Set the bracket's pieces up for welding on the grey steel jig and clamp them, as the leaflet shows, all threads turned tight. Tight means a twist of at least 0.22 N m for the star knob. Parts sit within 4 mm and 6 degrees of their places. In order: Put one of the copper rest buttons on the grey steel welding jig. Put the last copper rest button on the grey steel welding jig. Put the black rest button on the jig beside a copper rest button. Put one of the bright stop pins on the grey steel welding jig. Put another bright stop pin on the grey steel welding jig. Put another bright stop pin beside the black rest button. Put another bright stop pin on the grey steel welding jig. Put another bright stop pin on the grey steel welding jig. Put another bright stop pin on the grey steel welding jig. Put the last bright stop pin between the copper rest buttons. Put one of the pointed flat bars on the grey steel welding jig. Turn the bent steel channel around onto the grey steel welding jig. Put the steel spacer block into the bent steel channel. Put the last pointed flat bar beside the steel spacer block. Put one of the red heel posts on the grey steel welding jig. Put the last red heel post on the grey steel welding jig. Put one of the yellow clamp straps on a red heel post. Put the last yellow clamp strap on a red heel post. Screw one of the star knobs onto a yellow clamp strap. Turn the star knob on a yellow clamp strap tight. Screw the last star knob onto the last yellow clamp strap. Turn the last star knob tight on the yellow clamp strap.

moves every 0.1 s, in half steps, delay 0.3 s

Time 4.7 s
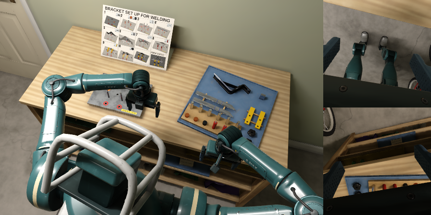C557 R557739342500600499404500527110e594662281 L484740399499600500596501473110e410689391

hold
R500504500 L500504500
R500516500e500516500 L500516500e500516500
R500532500e500534500 L500532500e500534500
R500546500e500544500 L500546500e500544500
R500554500e501544504 L500554500e500548500
R500548500e501542502 L500548500e500544500
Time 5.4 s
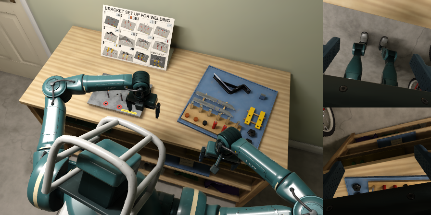C557 R557742342500600499404500527110e594663281 L484742399499600500596501473110e410690391

R500540500e500542500 L500542500e500542500
R500540500e500542500 L500540500e500542500
R500540500e500542500 L500540500e500542500
R500540500e500540500 L500540500e500540500
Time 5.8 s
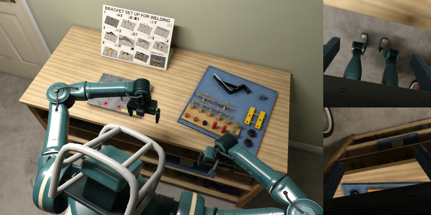C557 R557753342500600499404500527110e595673282 L484753399499600500596501473110e410700391

R500534500e499538498 L500536500e500536500
R500524500e498534494 L500524500e499530498
hold
hold
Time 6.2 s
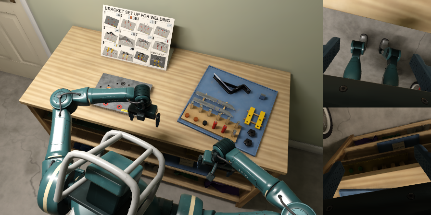C557 R557761342500600499404500527110e595682282 L484762399499600500596501473110e410709391

hold
hold
hold
B501500502
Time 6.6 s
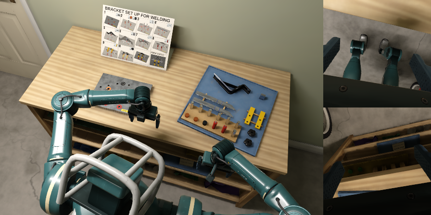C557 R557763342500600499404500527110e594686281 L484764399499600500596501473110e410713391

B505501509
B512503522
B520505536
B527507548
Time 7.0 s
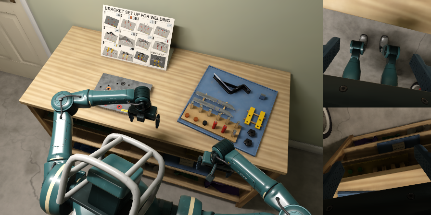C557 R557763343500600499404500526110e594686281 L484764399499600500597501474110e410713391

B532509557
B536510565
B538511571
B540511574
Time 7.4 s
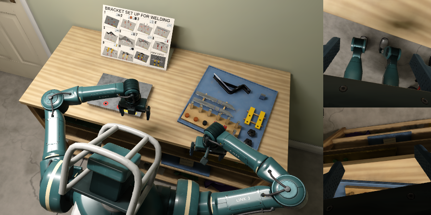C557 R550763363500600499401500515110e594686302 L471764410499600500599501486110e400713393

B540511573
B538511569
B534510564
B530509556
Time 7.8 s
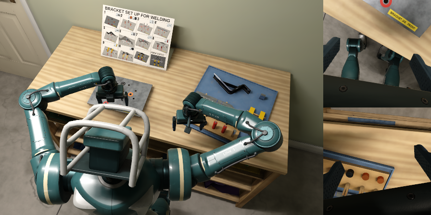C557 R531763396500600499400500493110e588686345 L443764425499600500600501507110e379713393

B525507545
B518504532
B510502519
hold
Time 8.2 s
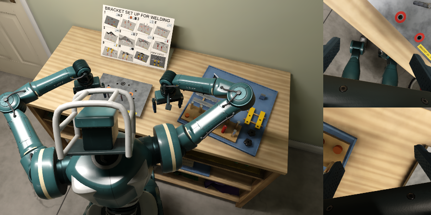C557 R509763421501600499403500475110e573686384 L417764433500600499597500526110e359713389

hold
hold
hold
hold
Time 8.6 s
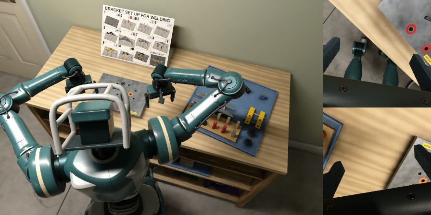C557 R502763426501600499405500470110e567686396 L410764435500600499595500530110e352713387

L492500494
L485500484
L471500473
L460500463
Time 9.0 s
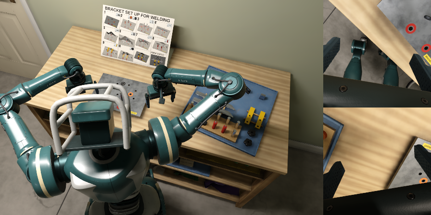C557 R503763426500600499405500470110e567686395 L410764434500600499595501530110e353713387

L449500452
L440500444
L434500438
L431500434
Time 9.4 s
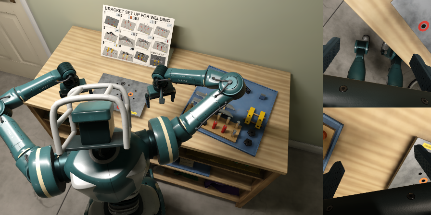C557 R503763426500600499405500470110e567686395 L403764428500600500595500530110e347713382

L431500434
L431500434e456506411
L434500438e465504412
L437500441
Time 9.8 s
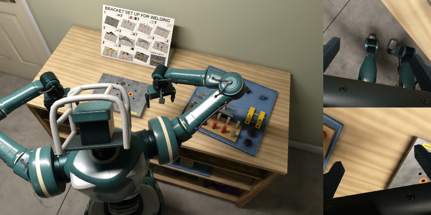C557 R503763426500600499405500470110e567686395 L389764414500600500595500530110e334715367

L446500449
L455500459
L468502470
L480502481
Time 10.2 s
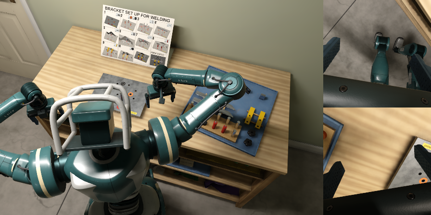C557 R503763426500600499405500470110e567686395 L374764401500600500595500530110e326717347

L491500490
hold
hold
hold
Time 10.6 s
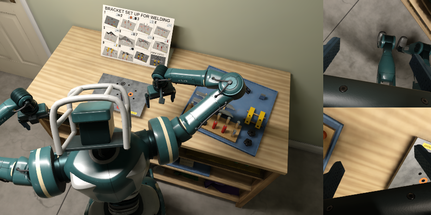C557 R503763426500600499405500470110e567686395 L368764395500600500595500530110e323719336

hold
R502498501500502500500
R507496502502508499500
R514496504502512499500
R518494505502516499500
R521492507503522497500e508498483
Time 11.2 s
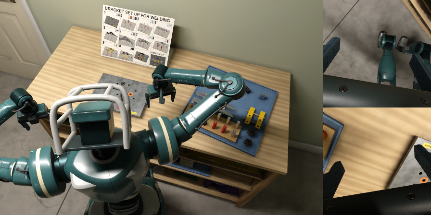C557 R503763427500600499404500471110e567686395 L368764395500600499595501530110e323719336

R525488507503528497500e509494479
R529488508504532499500e513500473 L498500501
R533488507504536499500
R537488506504540499500
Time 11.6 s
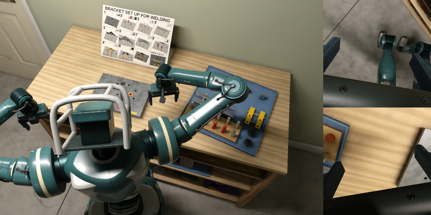C557 R507762428502600501401502486110e569687392 L368764395500600499595501530110e323719336

R539486505504542501500
R538486504504546501500
R540488501504548501500e520520469
R537490500502550501500e523526471
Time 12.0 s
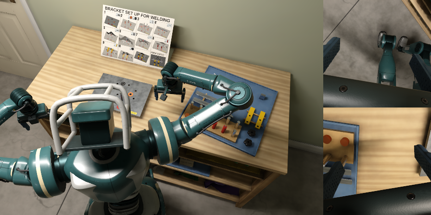C557 R515759429503600504401502514110e573688386 L368764395500600499595501530110e323719336

R537492498503552503500e521528471
R537494498503552503500e521530471
R532496497502552506500e519534474
R530498496500552506500e517538479
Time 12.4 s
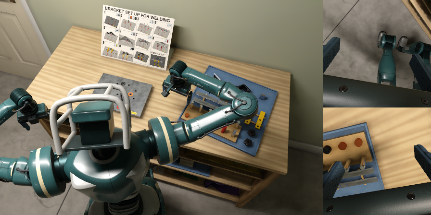C557 R523756429503600505413500550110e578693379 L368764395500600499595501530110e323719336

R526500495499552504500e516540485
R521502494497550505500e516540489
R517504495498548507500e512542492
R515504496497548505500e511542495
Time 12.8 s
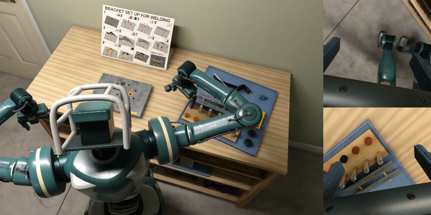C557 R530755429501600506440496580110e582701373 L368764395500600499595501530110e323719336

R512504497497546505500e508540500
R508504498497544505500e507538502
R506504498497540503500e504534507
R504502499494538502500e505536511
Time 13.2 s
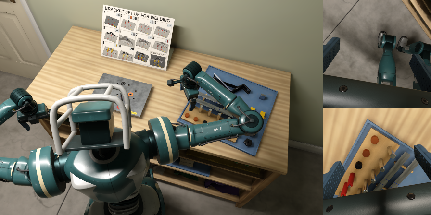C557 R534756427498600504473496596110e585709370 L368764395500600499595501530110e323719336

R502502501496536501500e502532514
R501502502496534501500e500524515
R501500502496532501500e501522512
R501498502498528499500
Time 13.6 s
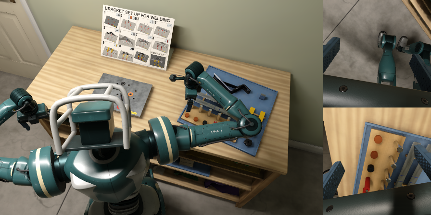C557 R535757427497600502504498600110e586717372 L368764395500600499595501530110e323719336

R501498502499524498500e498514515
R499498502498522499500
R499498504498520499500e501514516
R499498502499518498500
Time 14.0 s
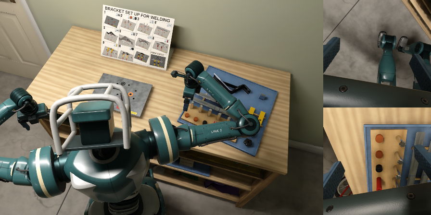C557 R535757428498600501527500596110e586722374 L368764395500600499595501530110e323719336

R501498502499516498500
R501498502499512498500
R501498502499508498500e500506508
R500498500499506498500e500506506
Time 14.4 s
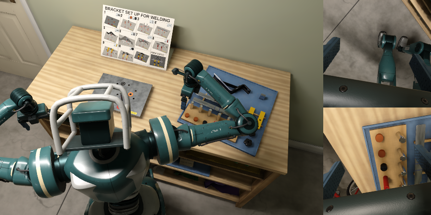C557 R535756428499600500541500591110e586725377 L368764395500600499595501530110e323719336

Re501502502
R500500500
hold
hold
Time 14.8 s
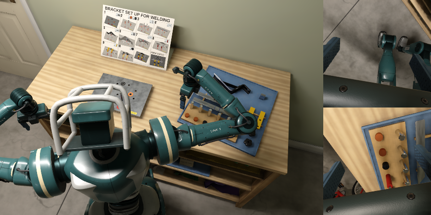C557 R535756429500600500547500589110e585725379 L368764395500600499595501530110e323720336

R502518499500500500460
R504538499500500500460
R506558498500498500460
R506572500500498500460e505506474 Le498500501
R508582500500500500460
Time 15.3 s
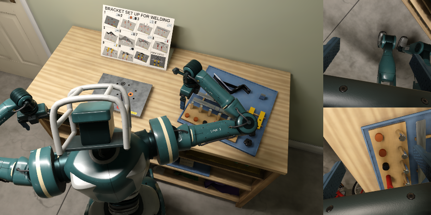C557 R535759429500600500547500588102e585725378 L368764395500600499595501530110e323720336

R508584500502500499460
R508574498500500500464
R504558499
R502552499
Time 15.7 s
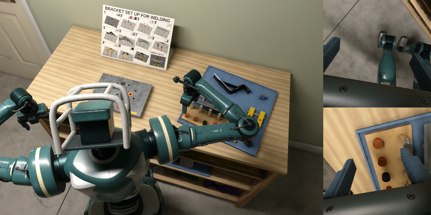C557 R537775428500600499546500589066e586726373 L368764395500600499595501530110e323719336

R502548499
R500540500
R500532500
R500518500
